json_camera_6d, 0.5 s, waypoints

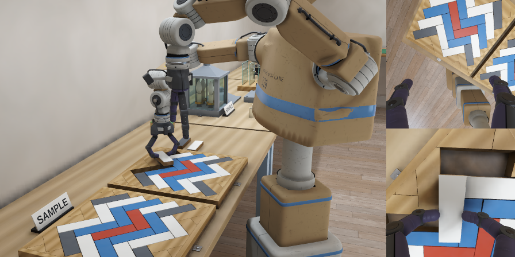R -117 112 1627, 1 96 29, 91 -13 40, 32, tips 0 -24 130, 0 25 131. L -36 -9 1073, 1 96 30, -25 -28 93, 126, tips 0 75 146, 0 -74 147. Base. Camera 638, -1 -96 -30
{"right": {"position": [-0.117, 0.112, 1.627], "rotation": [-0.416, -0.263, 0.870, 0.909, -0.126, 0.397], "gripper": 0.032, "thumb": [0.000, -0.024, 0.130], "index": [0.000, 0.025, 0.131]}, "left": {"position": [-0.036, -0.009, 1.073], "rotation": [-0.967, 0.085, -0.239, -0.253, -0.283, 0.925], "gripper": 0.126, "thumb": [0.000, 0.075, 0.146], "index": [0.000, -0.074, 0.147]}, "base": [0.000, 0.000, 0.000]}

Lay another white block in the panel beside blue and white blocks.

{"right": {"position": [-0.117, 0.120, 1.628], "rotation": [-0.416, -0.263, 0.870, 0.909, -0.126, 0.397], "gripper": 0.017, "thumb": [0.000, -0.016, 0.126], "index": [0.000, 0.011, 0.125]}, "left": {"position": [-0.036, -0.010, 1.073], "rotation": [-0.967, 0.084, -0.239, -0.253, -0.283, 0.925], "gripper": 0.126, "thumb": [0.000, 0.075, 0.146], "index": [0.000, -0.074, 0.147]}, "base": [0.000, 0.000, 0.000]}
